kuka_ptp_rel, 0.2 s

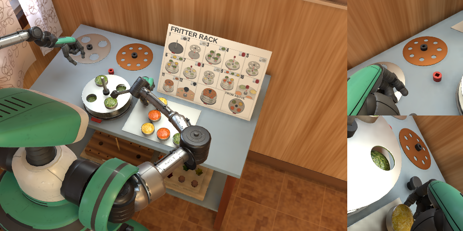R joints 86 27 -92 92 48 -58 39, 571 4 31, 10 -15 -98, 82 57 0, 31, tips 15 15 124, 15 78 125, 6 44 70, -10 40 62, -21 40 57. L joints -54 118 40 81 142 -35 -15, 590 339 96, -8 -40 -91, -99 17 1, 20, tips 15 -22 124, 15 -71 125, 6 -44 74, -10 -40 66, -21 -39 60. Torso joints 233. Base. Camera -187 -507 1213, 51 25 -83, 43 -90 -1

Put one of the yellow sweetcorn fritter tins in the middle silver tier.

R: PTP_REL {A1 2.88, A2 -0.30, A3 0.88, A4 1.84, A5 2.83, A6 -2.55, A7 -0.37}
R: GRIP(16.4)
R: SET_middle({middle_x -0.7, middle_y 0.0, middle_z -1.6})
R: SET_ring({ring_x 0.0, ring_y -0.1, ring_z -1.6})
L: PTP_REL {A1 0.23, A2 -0.08, A3 -0.06, A4 0.08, A5 -0.08, A6 -0.08, A7 0.09}
L: GRIP(19.3)
SET_torso({t1 -0.8})
